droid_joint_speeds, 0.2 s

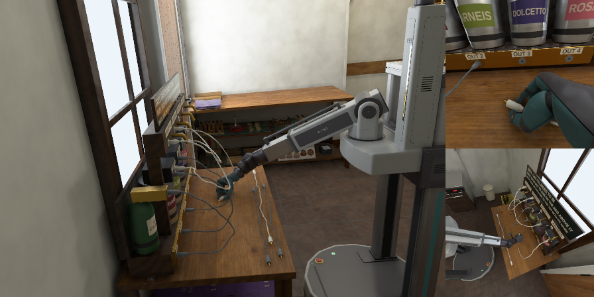R joints 18 62 122 68 -36 -36, 708 -64 12, 22 63 -74, 96 -29 4, 6, tips 18 31 121, 16 66 123, 6 36 87, -9 32 78, -18 33 70. Torso joints 686. Base. Camera 657 1387 798, 2 -94 -34, -100 1 -8

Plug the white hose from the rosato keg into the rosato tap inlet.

[0.00, 0.00, 0.000, 0.00, 0.00, 0.00, 0.97, 0.005, 0.015, -0.001, 0.000, -0.017, -0.004, 0.000, 0.000, 0.000, 0.000, 0.000, 0.000, 0.000, 0.000, 0.000, 0.000, 0.000, 0.000, 0.00]
